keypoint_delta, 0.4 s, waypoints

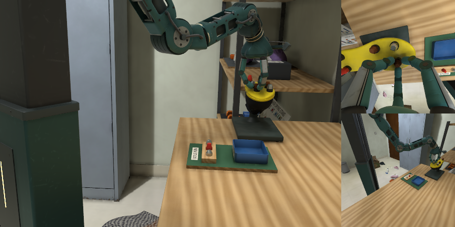R 287 201 1169, 10 99 7, -71 12 -69, 20, tips 0 -18 153, 16 9 153, -16 9 152. Base. Camera 1207, 0 25 97, 100 -1 0

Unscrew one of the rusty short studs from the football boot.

R500500500481503490520497510t500504500i494497500m505497500
